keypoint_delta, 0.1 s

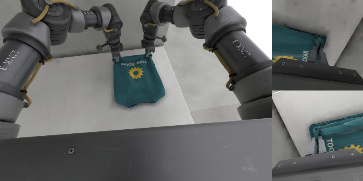R 74 550 568, -2 100 9, 19 9 -98, 8. L -122 551 529, -2 100 9, -19 -9 98, 8. Base. Camera 1443, 0 88 47, 100 0 0

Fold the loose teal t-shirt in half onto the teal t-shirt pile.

R498508507499500507501501498 L499508508501501496499500505 B500500500
